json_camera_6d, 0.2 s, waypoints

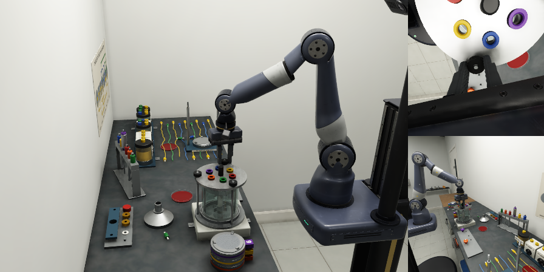R 74 87 1433, -1 92 40, -97 10 -24, 27. Base. Camera 1713, 0 -92 -39
{"arm": {"position": [0.074, 0.087, 1.433], "rotation": [0.261, 0.390, -0.883, -0.965, 0.099, -0.241], "gripper": 0.027}, "base": [0.000, 0.000, 0.000]}

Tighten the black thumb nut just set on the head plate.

{"arm": {"position": [0.075, 0.088, 1.432], "rotation": [-0.257, 0.381, -0.888, -0.966, -0.107, 0.234], "gripper": 0.021}, "base": [0.000, 0.000, 0.000]}
